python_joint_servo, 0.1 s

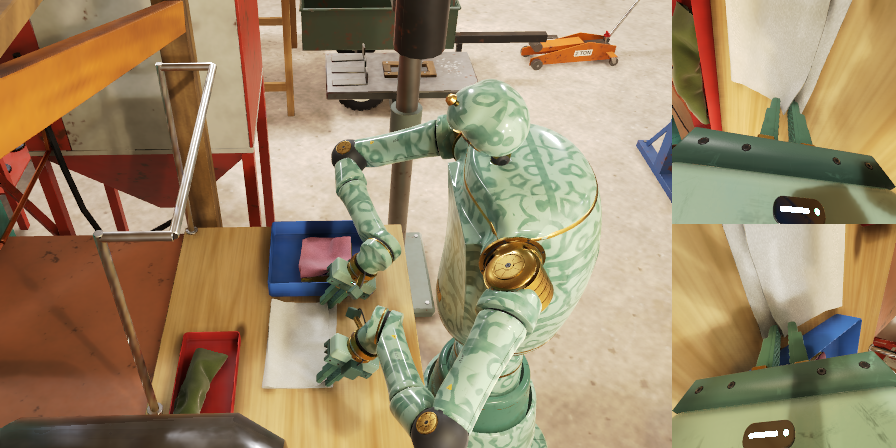R joints 80 13 -106 117 70 -114 58, 415 -8 24, 58 0 -82, 82 0 58, 13. L joints 67 58 -94 135 49 -93 25, 420 215 24, 58 0 -82, -82 0 -58, 13. Torso joints 330. Base. Camera 403 1072 1235, 0 -75 -66, -100 1 0
right.servo_j([1.396, 0.226, -1.844, 2.047, 1.225, -1.993, 1.011])
right.gripper.move(0.013)
left.servo_j([1.174, 1.010, -1.642, 2.364, 0.861, -1.617, 0.439])
left.gripper.move(0.013)
torso.move(0.330)
base.move(0.000, 0.000, 0.000)

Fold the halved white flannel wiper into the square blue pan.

right.servo_j([1.404, 0.222, -1.842, 2.072, 1.252, -2.024, 1.042])
left.servo_j([1.175, 1.019, -1.640, 2.392, 0.872, -1.641, 0.453])
